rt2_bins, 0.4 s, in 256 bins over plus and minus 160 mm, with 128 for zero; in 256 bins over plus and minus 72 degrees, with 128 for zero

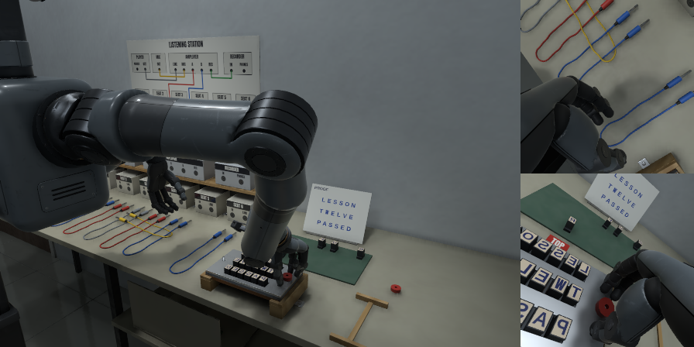R 451 -325 72, 0 0 -100, 100 -4 0, 40, tips 16 18 124, 26 75 124, 6 75 125, -13 41 65. L 443 70 176, 9 -71 -70, 8 -70 71, 46, tips 17 -16 124, 26 -79 125, 6 -78 124, -15 -79 121. Base. Camera -225 -776 607, 75 59 -31, 61 -79 -1

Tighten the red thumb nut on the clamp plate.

0 137 134 129 128 119 128 148 128 128 128 128 128 128 128 128 128 128 127 129 128 128 128 128 128 128 131 128 128 128 128 128 128 128 128 128 128 128 128 128 128 128
